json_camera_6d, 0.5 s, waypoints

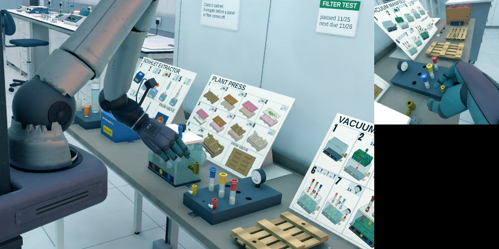R -16 77 1191, 49 60 63, 61 28 -74, 13, tips 15 27 124, 15 67 126, 6 43 74, -10 40 66, -22 39 59. Base. Camera 1340, 7 -95 -29
{"arm": {"position": [-0.016, 0.077, 1.191], "rotation": [0.618, -0.751, 0.233, 0.615, 0.277, -0.738], "gripper": 0.013, "thumb": [0.015, 0.027, 0.124], "index": [0.015, 0.067, 0.126], "middle": [0.006, 0.043, 0.074], "ring": [-0.010, 0.040, 0.066], "little": [-0.022, 0.039, 0.059]}, "base": [0.000, 0.000, 0.000]}

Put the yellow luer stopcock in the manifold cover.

{"arm": {"position": [0.015, 0.164, 1.169], "rotation": [0.643, -0.736, 0.212, 0.569, 0.274, -0.776], "gripper": 0.013, "thumb": [0.015, 0.027, 0.124], "index": [0.015, 0.067, 0.126], "middle": [0.006, 0.044, 0.074], "ring": [-0.010, 0.040, 0.066], "little": [-0.021, 0.040, 0.060]}, "base": [0.000, 0.000, 0.000]}
